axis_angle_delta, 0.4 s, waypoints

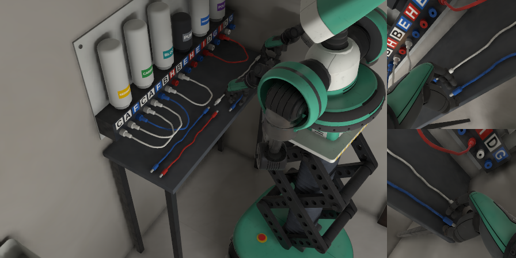R 435 -326 38, 4 -10 -99, 98 18 2, 24, tips 15 27 125, 24 66 125, 6 66 125, -10 40 66, -22 40 59. L 376 -4 40, 0 10 -100, -98 -19 -1, 23, tips 15 -27 125, 24 -66 125, 6 -66 125, -10 -40 66, -22 -39 59. Base. Camera -391 1025 1241, 48 -49 -73, -73 -68 -3

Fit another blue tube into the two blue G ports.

right position: 1.1 -0.2 -1.3; rotation: -0.01 -0.04 1.00 0.5; gripper: 2.3; thumb: 0.0 0.0 0.0; index: 0.0 0.0 0.0; middle: 0.0 0.0 0.0; ring: 0.0 0.0 0.0; little: 0.1 0.0 -0.1
left position: 1.1 0.0 -1.3; rotation: 0.40 -0.49 -0.78 0.1; thumb: 0.0 0.0 0.0; index: 0.0 0.0 0.0; middle: 0.0 0.0 0.0; ring: 0.0 0.0 0.0; little: 0.0 0.0 0.0
base: 0.0 0.0 0.0
